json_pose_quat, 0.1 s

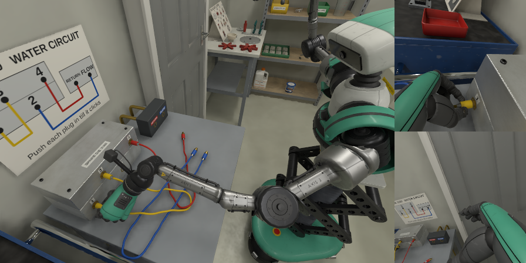R 446 -248 470, 24 82 -52, 97 -16 18, 96, tips 15 -12 123, 21 106 124, 4 106 125, -13 107 122, -28 104 102. L 704 594 41, 71 2 -70, 16 -98 14, 1, tips 13 -35 124, 16 -59 125, 7 -45 62, -10 -43 56, -22 -42 51. Base. Camera 324 718 603, 31 -66 -68, -91 -41 -1
{"right": {"position": [0.446, -0.248, 0.470], "rotation": [0.250, -0.638, -0.596, -0.419], "gripper": 0.096, "thumb": [0.015, -0.012, 0.123], "index": [0.021, 0.106, 0.124], "middle": [0.004, 0.106, 0.125], "ring": [-0.013, 0.107, 0.122], "little": [-0.028, 0.104, 0.102]}, "left": {"position": [0.704, 0.594, 0.041], "rotation": [0.034, 0.917, 0.102, 0.385], "gripper": 0.001, "thumb": [0.013, -0.035, 0.124], "index": [0.016, -0.059, 0.125], "middle": [0.007, -0.045, 0.062], "ring": [-0.010, -0.043, 0.056], "little": [-0.022, -0.042, 0.051]}, "base": [0.000, 0.000, 0.000]}

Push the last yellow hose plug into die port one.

{"right": {"position": [0.446, -0.248, 0.471]}, "left": {"position": [0.703, 0.594, 0.041], "rotation": [0.035, 0.917, 0.100, 0.385], "gripper": 0.000, "thumb": [0.019, -0.072, 0.106], "index": [0.024, -0.023, 0.105], "middle": [0.006, -0.045, 0.062], "ring": [-0.010, -0.044, 0.055]}}
